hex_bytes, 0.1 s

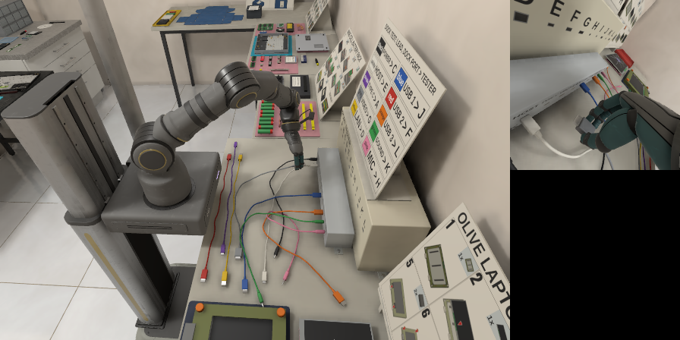R 109 695 790, 5 100 0, 5 0 -100, 15, tips 12 25 105, 21 52 105, 6 52 105. Base. Camera 776, -4 67 74, 100 5 0

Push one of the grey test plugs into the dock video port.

85C8578588007EB855FF4800800800800800800800800800800800800
